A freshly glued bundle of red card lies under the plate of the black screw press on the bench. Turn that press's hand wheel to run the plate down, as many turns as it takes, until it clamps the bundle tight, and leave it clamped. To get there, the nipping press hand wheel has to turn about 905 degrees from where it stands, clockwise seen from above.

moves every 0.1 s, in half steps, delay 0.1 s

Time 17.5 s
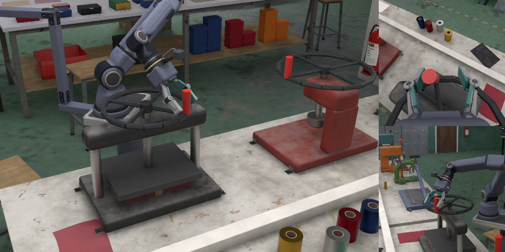C528 R499641552561571465450500414075e485589643

R498498501500500500522
R491484505
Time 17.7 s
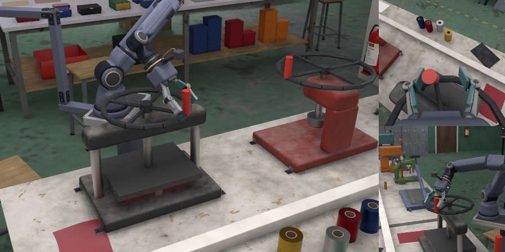C528 R499641552561571465450500414075e485589643

R483466511e494498510
R476450515e491498514
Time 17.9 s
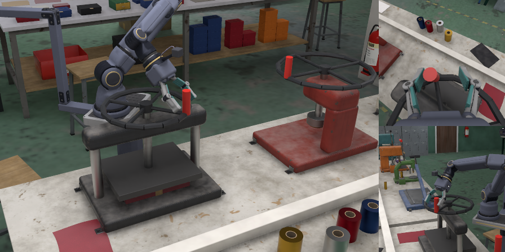C528 R498639553561571465450500414075e485589644

R470440516e487494514
R468428517e484492513
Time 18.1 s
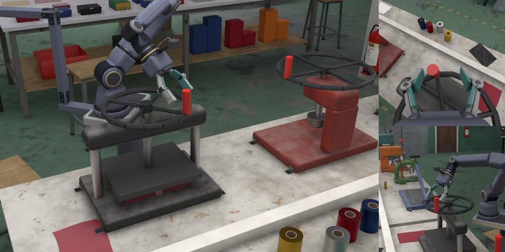C528 R495633555561571465450500414082e484589645

R467422518e482490509
R471428518e485490506
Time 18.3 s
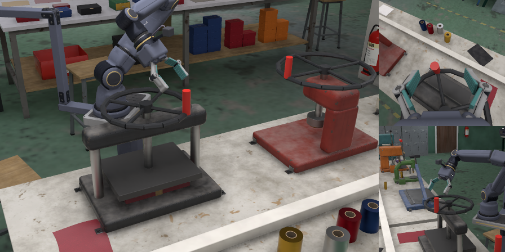C528 R492625557561571464450500414096e482588647

R475438513e487490500
R481450510
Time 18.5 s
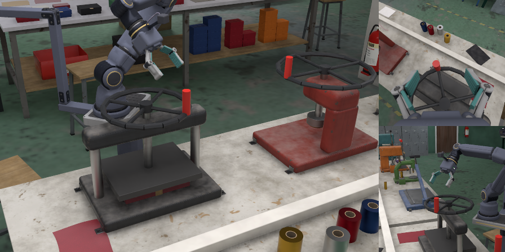C528 R488617559561571464450500414096e481587648

R486464508
R493482504
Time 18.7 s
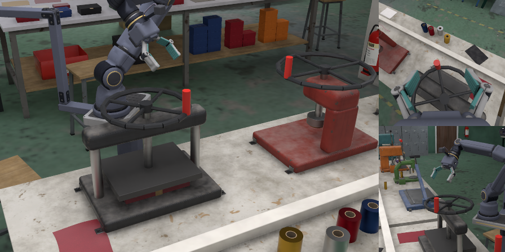C528 R486612560561571464450500414096e480586648

hold
hold
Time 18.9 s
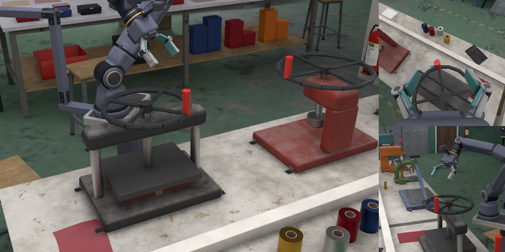C528 R486611560561571465450500414096e479585648

R500500500
hold
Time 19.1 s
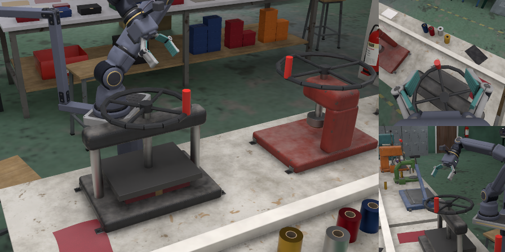C528 R486611560561571465450500414096e479585648

hold
hold
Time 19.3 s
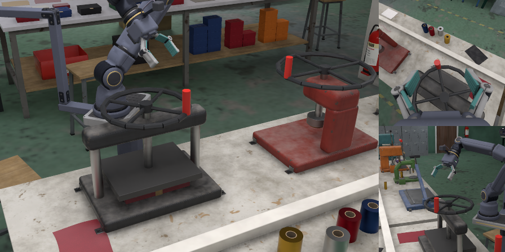C528 R486611560561571465450500414096e479585648

hold
hold
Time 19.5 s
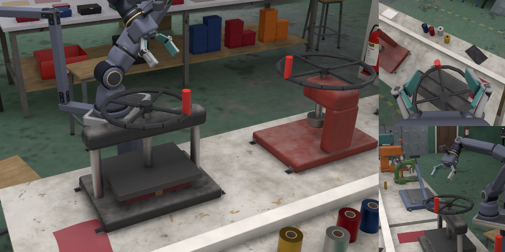C528 R486611560561571465450500414096e479585648

hold
hold
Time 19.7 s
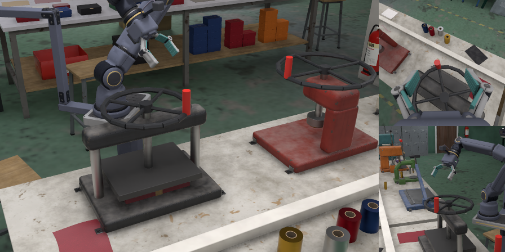C528 R486611560561571465450500414096e479585648

done
